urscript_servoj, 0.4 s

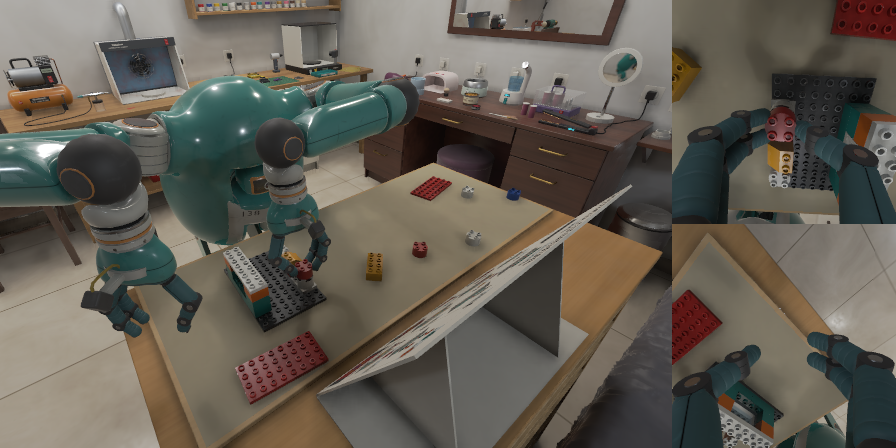R joints 113 91 -71 107 -75 98 -6, 472 -333 953, -3 -4 -100, -64 -77 5, 46, tips 0 -32 145, 12 31 146, -12 31 146. L joints 129 26 -78 84 -79 92 -8, 462 -91 919, 3 5 -100, -6 -100 -5, 22, tips 0 18 145, 12 -21 146, -12 -20 146. Torso joints 373. Base. Camera 886 -332 1334, -66 50 -56, 62 79 -2
servoj([1.9756, 1.5933, -1.2343, 1.8747, -1.3082, 1.7093, -0.1131]) # right
rq_move(161) # right
set_thumb([0.000, -0.032, 0.145]) # right
set_index([0.012, 0.031, 0.146]) # right
set_middle([-0.012, 0.031, 0.146]) # right
servoj([2.2599, 0.4583, -1.3685, 1.4617, -1.3815, 1.6055, -0.1392]) # left
rq_move(211) # left
set_thumb([0.000, 0.018, 0.145]) # left
set_index([0.012, -0.021, 0.146]) # left
set_middle([-0.012, -0.020, 0.146]) # left
set_torso([0.373])
set_base([0.000, 0.000, 0.0000])

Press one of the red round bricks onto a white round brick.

servoj([1.9752, 1.5909, -1.2348, 1.8708, -1.3090, 1.7095, -0.1149]) # right
set_middle([-0.012, 0.032, 0.146]) # right
servoj([2.2345, 0.4550, -1.3834, 1.4706, -1.4029, 1.5827, -0.1354]) # left
rq_move(242) # left
set_thumb([0.000, -0.009, 0.131]) # left
set_index([0.012, 0.001, 0.137]) # left
set_middle([-0.012, 0.001, 0.138]) # left
